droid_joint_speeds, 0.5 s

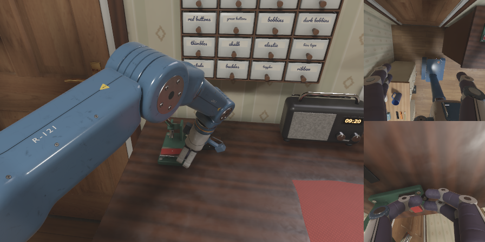R joints 110 30 56 16 -56 155, 636 -399 908, 10 38 -92, -97 23 -1, 3, tips 0 -12 129, 12 10 131, -12 5 130. L joints 159 0 58 0 -100 90, 549 225 1381, 0 0 -100, 0 -100 0, 126, tips 0 75 145, 12 -74 147, -12 -74 147. Torso joints 783. Camera 26 -492 1478, 81 13 -57, 14 -99 -2

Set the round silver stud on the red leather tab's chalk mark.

[-0.16, -0.12, -0.18, 0.52, -0.03, 0.33, 1.00, 0.000, 0.000, 0.000, 0.000, -0.002, -0.002, 0.000, 0.000, 0.000, 0.00, 0.00, 0.00, 0.00, 0.00, 0.00, 0.00, 0.000, 0.000, 0.000, 0.000, 0.000, 0.000, 0.000, 0.000, 0.000, 0.000]
